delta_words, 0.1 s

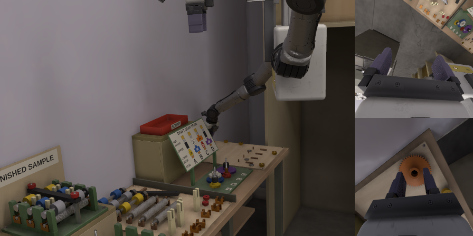R 139 701 2403, -24 91 33, 81 0 59, 42. L 59 27 1225, 0 100 0, 17 0 98, 94. Base. Camera 756, -2 23 97, 100 7 0

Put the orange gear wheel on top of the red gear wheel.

R left 4 down 17 away 6 cw 1 L right 0
